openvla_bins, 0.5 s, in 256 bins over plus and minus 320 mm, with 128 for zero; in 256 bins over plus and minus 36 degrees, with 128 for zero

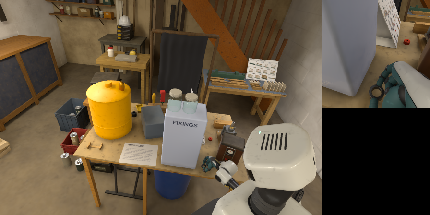R 282 400 1209, -58 61 54, 17 -56 81, 15, tips 17 25 107, 17 67 108, 6 45 63, -10 42 57, -22 41 51. Base. Camera 1038, 5 -82 -57

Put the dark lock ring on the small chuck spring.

133 87 114 126 157 148 1 128 128 128 128 128 128 128 128 128 128 128 128 128 128 128 128 128 128
